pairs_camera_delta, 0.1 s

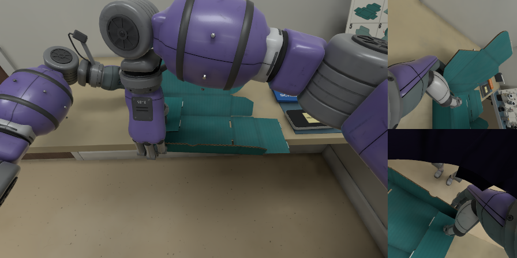R -70 10 422, 2 25 97, -6 97 -25, 47, tips 15 17 124, 21 79 126, 4 79 125, -12 79 122. L -102 -114 513, 91 40 -12, -26 29 -92, 50, tips 15 -14 125, 21 -80 126, 4 -80 125, -12 -80 121. Base. Head 0 47. Camera 1144, 0 -68 -73

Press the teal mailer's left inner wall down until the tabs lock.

R: position x=+0 y=+1 z=+2 rotation rx=-0.3 ry=+0.1 rz=+0.1 grip=-16 thumb thumb_x=+1 thumb_y=+4 thumb_z=+0 index index_x=+0 index_y=-2 index_z=-1 middle middle_x=+0 middle_y=-2 middle_z=+0 ring ring_x=+0 ring_y=+0 ring_z=-1 | L: position x=+10 y=+8 z=-8 rotation rx=+2.5 ry=+2.1 rz=+0.8 grip=-1 thumb thumb_x=+0 thumb_y=+0 thumb_z=+0 index index_x=+0 index_y=+1 index_z=+0 ring ring_x=+0 ring_y=+0 ring_z=+0 | base forward=+0 left=+0 turn_left=+0.0
